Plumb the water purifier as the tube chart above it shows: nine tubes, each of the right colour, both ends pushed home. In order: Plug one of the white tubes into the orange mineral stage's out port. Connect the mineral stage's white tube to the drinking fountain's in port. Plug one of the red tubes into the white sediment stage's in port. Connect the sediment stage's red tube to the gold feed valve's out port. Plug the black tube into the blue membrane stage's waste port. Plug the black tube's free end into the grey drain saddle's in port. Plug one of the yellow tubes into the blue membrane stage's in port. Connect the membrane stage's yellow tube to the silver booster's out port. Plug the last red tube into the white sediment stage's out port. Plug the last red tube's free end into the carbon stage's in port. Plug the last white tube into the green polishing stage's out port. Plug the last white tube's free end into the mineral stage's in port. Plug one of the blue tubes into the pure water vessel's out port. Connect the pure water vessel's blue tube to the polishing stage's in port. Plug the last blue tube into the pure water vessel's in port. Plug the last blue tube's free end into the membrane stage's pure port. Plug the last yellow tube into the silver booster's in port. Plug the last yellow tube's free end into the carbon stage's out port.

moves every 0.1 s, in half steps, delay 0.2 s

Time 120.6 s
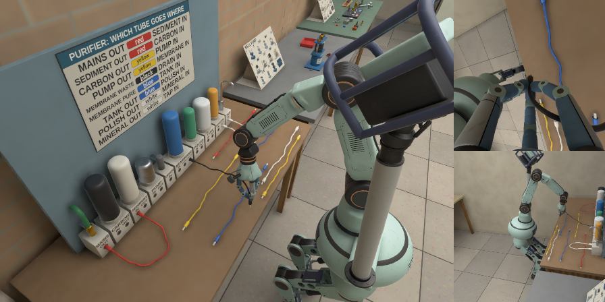C543 R519712419504596472484528595002t500490647i506507645m494506645e577593417

R448482501506560540500i495482495m507485494
R444486503504552540500i495481494m506483494
R442490505504544540500
R444492505504536538500
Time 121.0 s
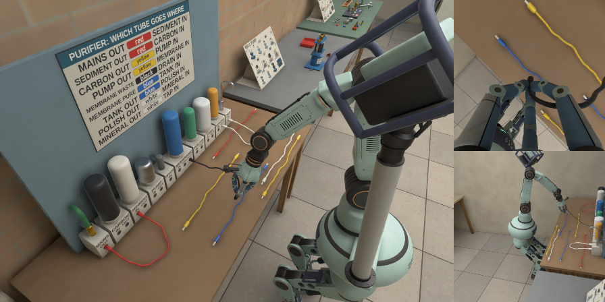C543 R507706418466593490525519595001t500490647i506506645m495505645e591588412

R444492505502532538500
R440492503498532538500
R442494505492534536500
R443500509488538535500
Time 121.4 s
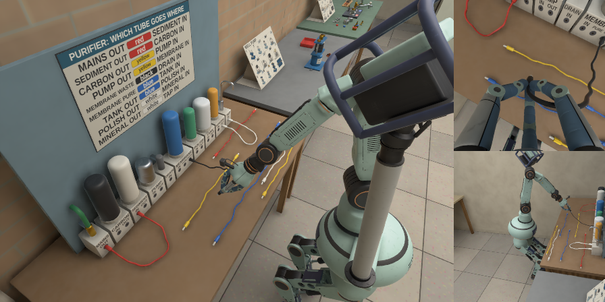C543 R494704420440580506545528585001t500489647i507505646m495504645e589588412

R447510517482542535500
R451520525474546535500
R456528532470548536500t500512495i495496496m502497497
R460534536470548540500t500517492i492494494m503496496
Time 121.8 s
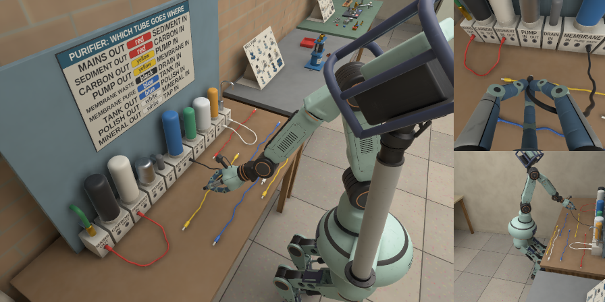C543 R480703423423561521558552562001t500489647i507505646m495504645e575593412

R460538538472546542500t500522489i490492492m504495495
R460540538473542545500t500523488i493493496m505492495
R460540538475538547500t500524486i496494498m503494498
R460542538479532547500t500525483i496494498m502495499
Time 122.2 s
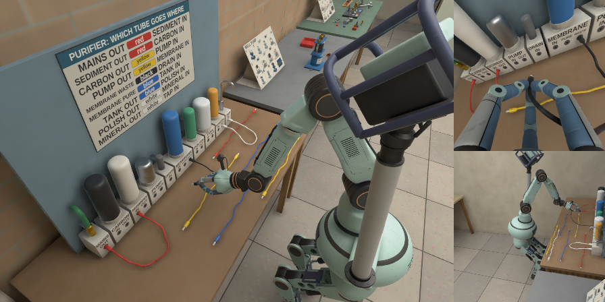C543 R472708430418545535556577531002t500491647i507507646m494506645e561601412

R458548538484524541500
R454552533490516530500t500522482i495490496m502491498
R454552529495510516500t500521483i492484494m503486497
R460550526498504506500i493481493m504482496
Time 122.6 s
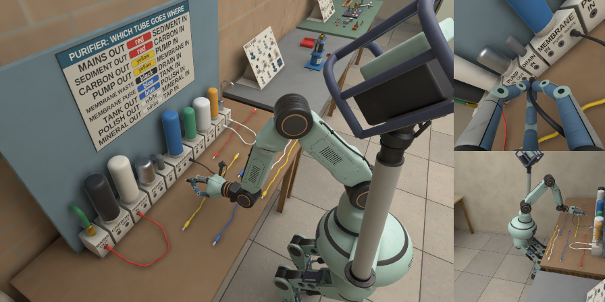C543 R464716439416524549531595506003t500493647i507509646m495508645e542617413

R471538520500500502500t500523482i493481493m504482496
R479526513t500528479i492480491m505482494
R490512505t500520488i491480489m506482493
hold
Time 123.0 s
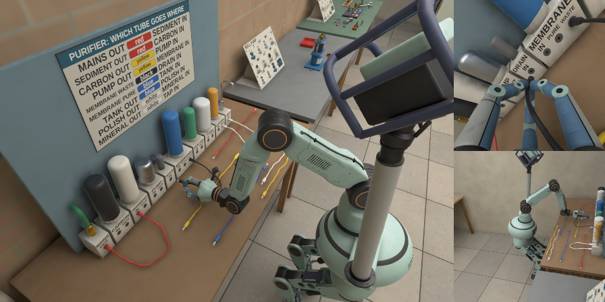C543 R454726445416519552523597502001t500489647i507504646m495503645e532631415

hold
hold
hold
R494502506504498504500
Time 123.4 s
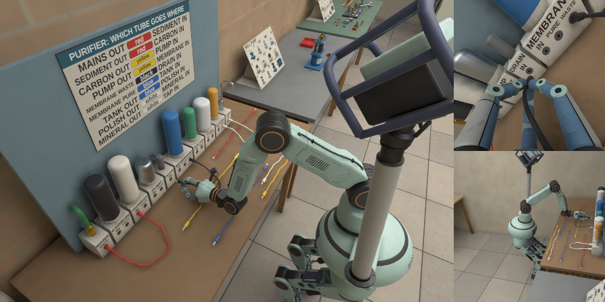C543 R454727445416519552523597502001t500487648i507502646m495501646e532632415

R489504511505494510500
R487504513505494512500
R487502509505494512500
R494502506504496508500
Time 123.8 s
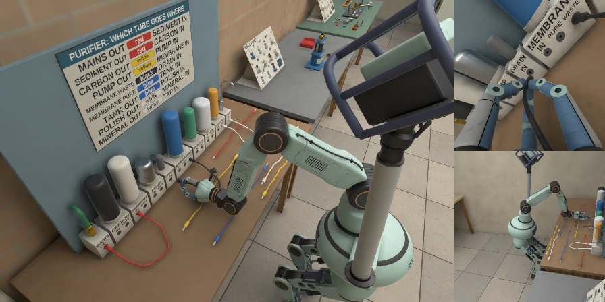C543 R452728447414514550519598505001t500487648i507502646m495501646e530636418

hold
R500500500
hold
R498500500
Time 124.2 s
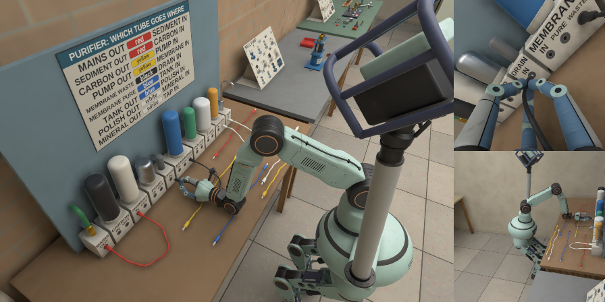C543 R451728448413509548514599508001t500487648i507502646m495501646e529638419

R496500502
R492502502
R490504503
R490504503
R492506504498500494500
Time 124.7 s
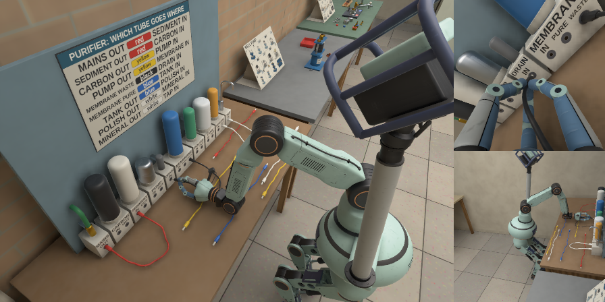C543 R450728448413509548514599508001t500487648i507502646m495501646e529638419

R494508504495500488500
R496510504491500485500
R496510504491500485500
R488508507495500490500t500516493i494500496m502503497
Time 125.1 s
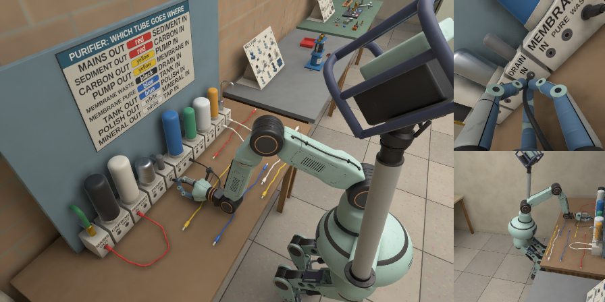C543 R448729449413515548519598505002t500486648i507502646m495501646e530637419

R481506513496500494500t500522490i491500494m501505498
R477504515t500523489i490500494m501505498
R475500515t500523487i488493492m503497496
R479502513t500524485i488487492m504490497
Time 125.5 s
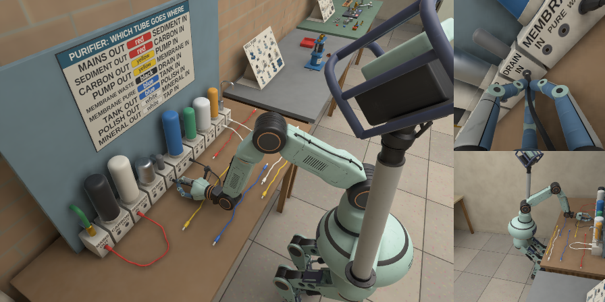C543 R446731450415522547525597501003t500492647i507508646m494508645e530636420

R477504515t500523485i492483494m504484498
R477504515t500523484i495481496m501483500
R477504515t500523483i496482497
R481504513
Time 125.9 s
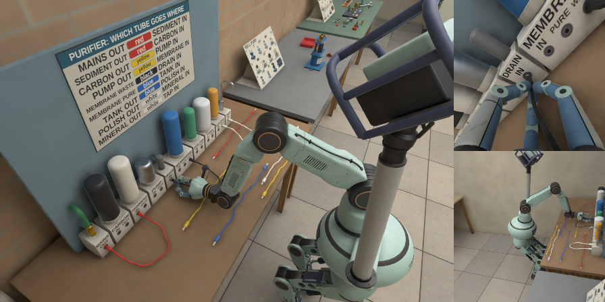C543 R445731450415522547526597501004t500494646i507511645m495510644e530636420

R490504507
R502504500t500506497i495493497m502494498
R506502498t500511494i492489494m504490496
R506502498t500516490i489486491m504490495
